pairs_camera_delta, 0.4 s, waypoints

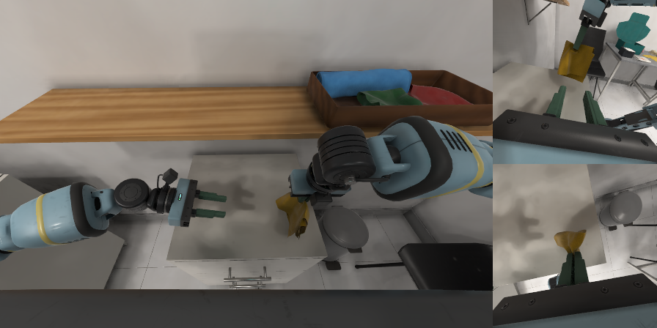R 153 89 441, 0 49 87, 100 0 0, 3. L -68 115 449, 95 19 24, 1 78 -63, 34. Base. Head 0 49. Camera 1324, 0 -66 -75

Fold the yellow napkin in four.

R: position x=+0 y=+3 z=+4 grip=+1 | base forward=+0 left=+0 turn_left=+0.0 | head pan=+0.0 tilt=-0.1
